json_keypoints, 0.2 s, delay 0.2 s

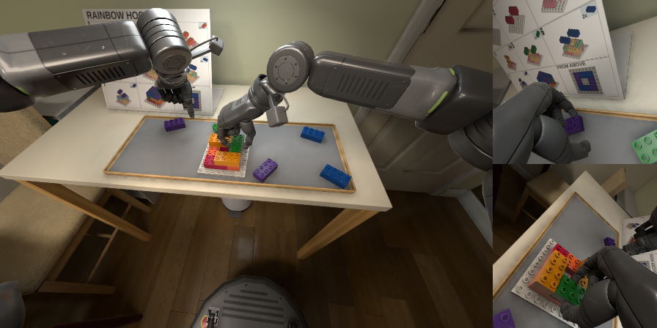R 505 78 876, 4 2 -100, 1 100 2, 20, tips 15 23 124, 15 71 125, 6 44 63, -10 43 56, -22 42 51. L 614 239 902, 0 0 -100, -79 -61 0, 24, tips 15 -20 125, 15 -74 125, 6 -43 74, -10 -40 66, -21 -39 60. Base. Head 6 39. Camera 198 10 1200, 60 8 -80, 11 -99 -3
{"right": {"points": [499.7, 75.8, 996.0, 504.5, 58.0, 875.8, 505.1, 98.0, 876.6], "thumb": [14.8, 22.6, 124.1], "index": [14.5, 70.8, 125.5], "middle": [6.5, 44.5, 63.2], "ring": [-9.9, 43.1, 55.9], "little": [-21.9, 41.9, 50.7]}, "left": {"points": [614.1, 238.9, 1022.0, 596.5, 225.0, 902.1, 631.7, 252.1, 902.0], "thumb": [15.2, -19.5, 124.6], "index": [14.7, -74.3, 125.3], "middle": [6.3, -43.5, 74.1], "ring": [-10.1, -40.2, 65.7], "little": [-21.2, -38.9, 59.5]}, "base": [0.0, 0.0, 0.000], "head": [0.109, 0.679]}

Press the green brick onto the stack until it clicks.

{"right": {"points": [501.5, 72.1, 1018.4, 505.2, 51.8, 898.2, 505.9, 95.6, 898.8], "thumb": [14.9, 20.5, 124.1], "index": [14.5, 73.9, 125.5], "middle": [6.5, 43.4, 73.0], "ring": [-9.8, 41.2, 63.0], "little": [-21.5, 39.9, 56.5]}, "left": {"points": [613.9, 238.8, 1022.1, 596.5, 225.0, 902.1, 631.6, 252.0, 902.1], "thumb": [15.1, -19.6, 124.6], "index": [14.6, -74.0, 125.3], "middle": [6.2, -44.0, 74.0], "ring": [-10.2, -40.2, 65.4], "little": [-21.3, -39.4, 59.1]}, "base": [-0.1, 0.0, 0.000], "head": [0.109, 0.677]}
